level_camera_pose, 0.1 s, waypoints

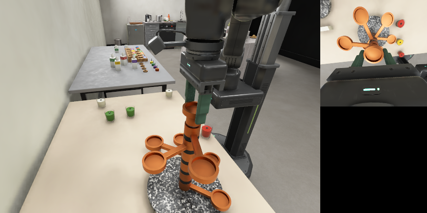R 79 196 311, 0 100 0, -21 0 98, 55. Camera 502, 0 51 86, 100 0 0
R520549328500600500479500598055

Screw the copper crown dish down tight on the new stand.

R520549328500600500528500596041
